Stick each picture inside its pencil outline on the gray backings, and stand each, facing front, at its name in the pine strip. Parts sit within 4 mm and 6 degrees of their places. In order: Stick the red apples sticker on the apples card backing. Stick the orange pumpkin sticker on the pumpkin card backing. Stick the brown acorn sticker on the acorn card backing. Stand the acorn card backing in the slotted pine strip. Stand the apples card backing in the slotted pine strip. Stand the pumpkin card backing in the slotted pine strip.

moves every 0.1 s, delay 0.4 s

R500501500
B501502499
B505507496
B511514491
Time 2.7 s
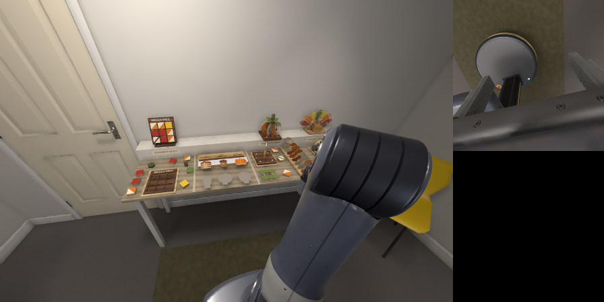C536 R588622350500600499596500527110e544534285

B517521487
B522527483
B526533479
B531538475
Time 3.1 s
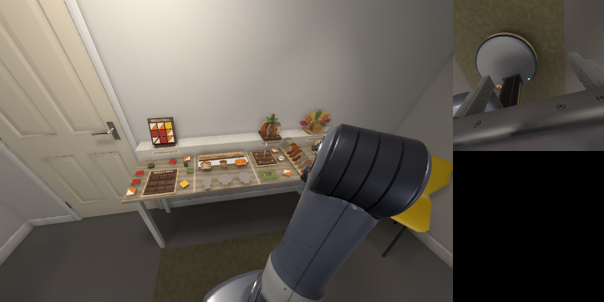C536 R588622350500600499596500527110e544534285

B535543472
B538547470
B541550468
B542551466
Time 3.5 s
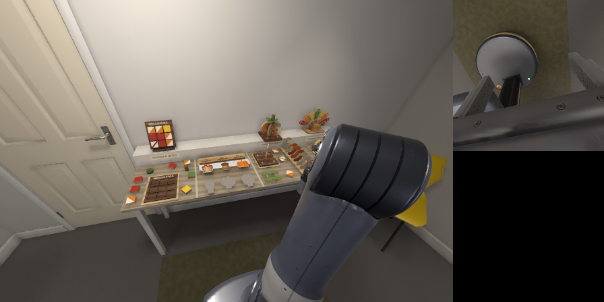C536 R588622350500600499596500527110e546534284

B544552465
B545554465
B545555465
B544554465
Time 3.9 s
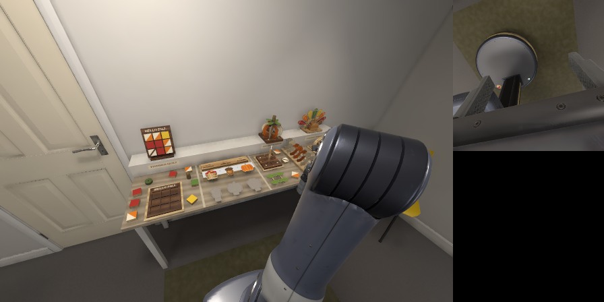C536 R588622350500600499596500527110e547534284

B541551467
B540549468
B537545471
B534541473
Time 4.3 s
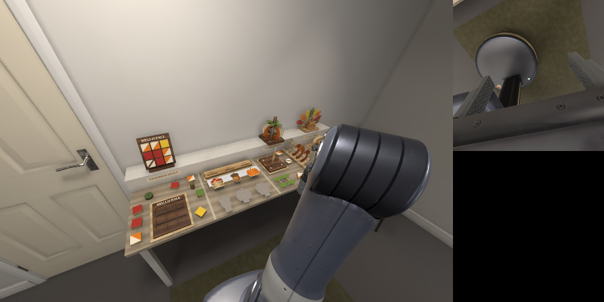C536 R589622350500600499596500527110e548534284

B529535477
B525531480
B520525484
B515519488
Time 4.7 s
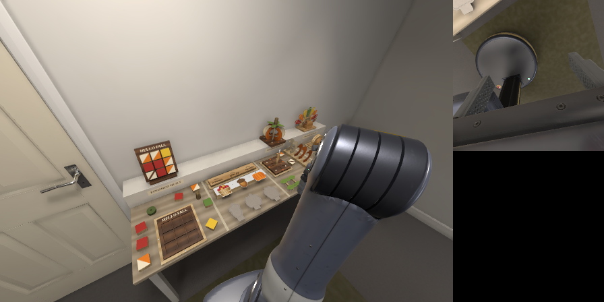C536 R589622350500600499596500527110e547534284

B509512492
hold
hold
hold
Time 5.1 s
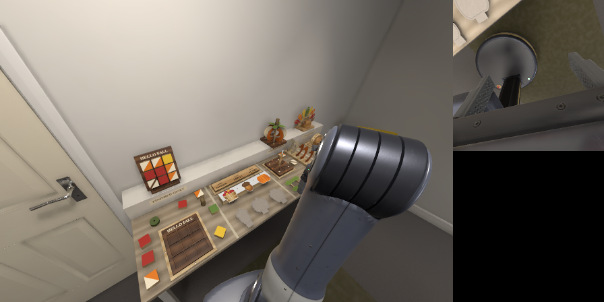C536 R589622350500600499596500527110e546534285

hold
hold
R500503500
R500508500e499507499
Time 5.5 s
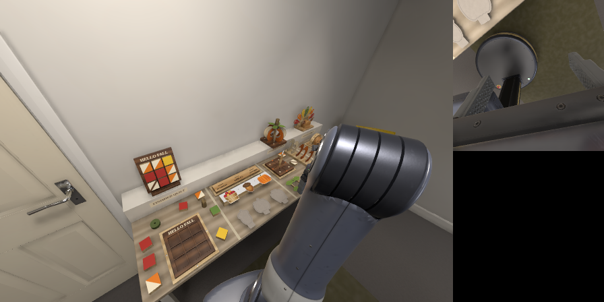C536 R588622350500600499596500527110e544534285

R500516499e499516499
R499523499e499521499
R500527500e500521500
R500525500e500521501
R500522500e499520499
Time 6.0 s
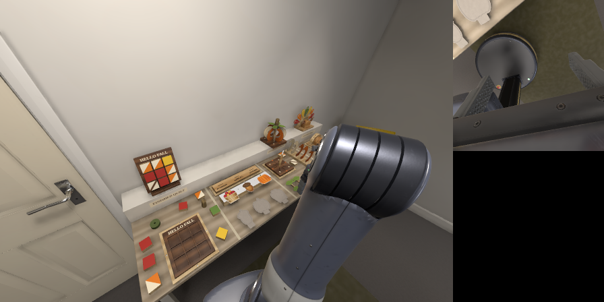C536 R589623350500600499596500527110e544534285

R500521500e499520499
R500521500e499520499
R500517500e498520498
R500510500e498515497
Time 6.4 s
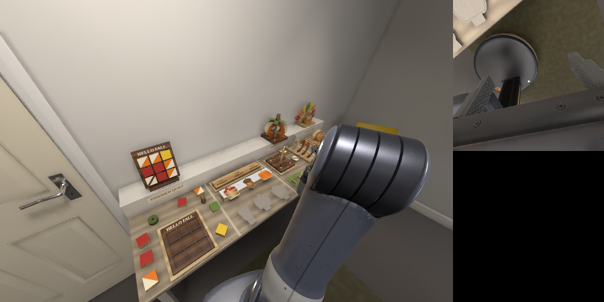C536 R588624350500600499596500527110e545534286

hold
hold
R500501499
hold
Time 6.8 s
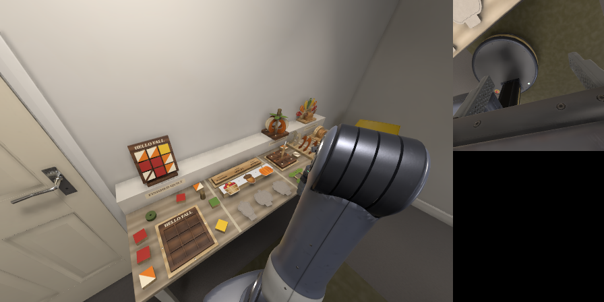C536 R588624350500600499596500527110e544534286

R500501500500500500494
R491504501501504503500
R478509504503509508491
R470511505505512512500
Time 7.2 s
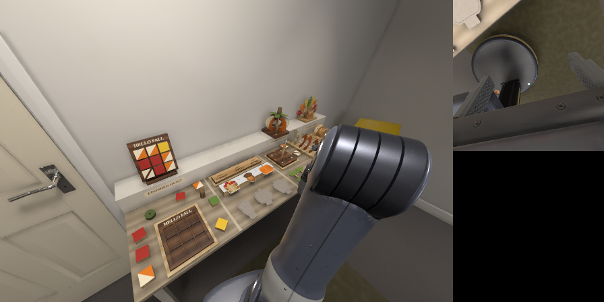C536 R589622350500600499596500527110e544534285

R469511505505513513494
R468511506505514513500
R468512506505514513494
R467512505505514513500
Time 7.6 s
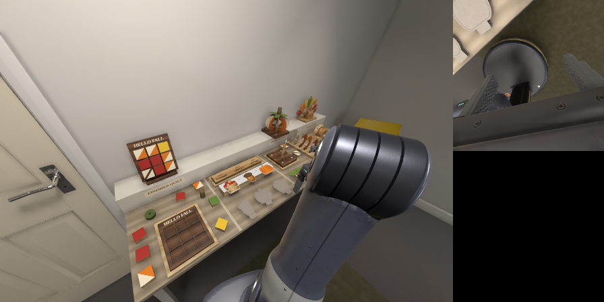C536 R582624351492600503598507519098e544534285

R467511505505514513494
R468511506505514512500
R469511506505513512494
R469511505505513513500
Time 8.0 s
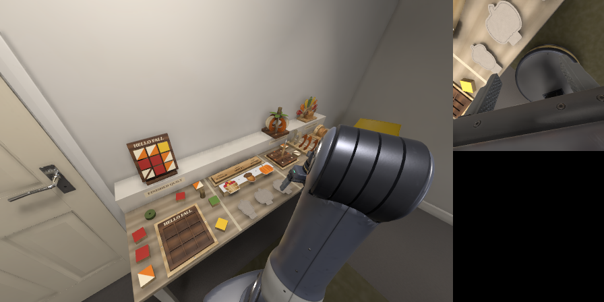C536 R568629353475596513597525499086e543533284

R468511505505514513494
R468512506505514513500
R468511506505513513495
R468511506505513513500
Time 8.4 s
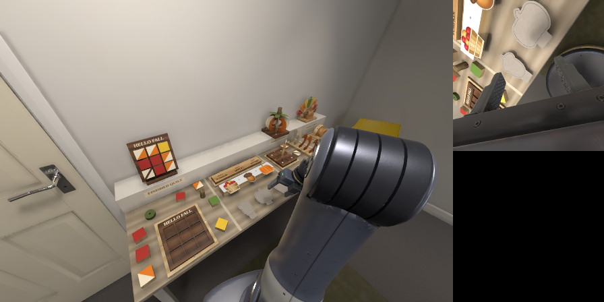C536 R555633356462589526589543483074e541533282

R467511506505514513493
R469511505505514512500
R469512505506513513495
R469511506506513513500
